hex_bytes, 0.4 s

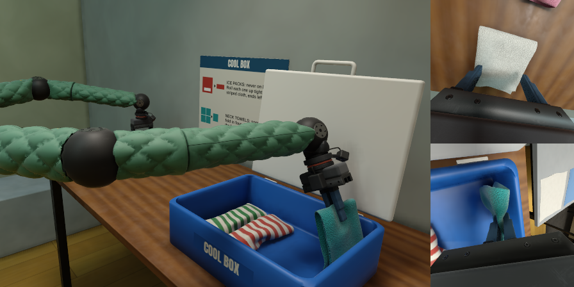R 309 369 699, 33 87 -37, 58 -50 -64, 8. L -378 466 1677, 0 100 0, -77 0 -64, 84. Camera 525, 1 27 96, 100 -3 0

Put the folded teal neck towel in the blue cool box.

7FB6C584E800800800F2B8008008008008008003C5
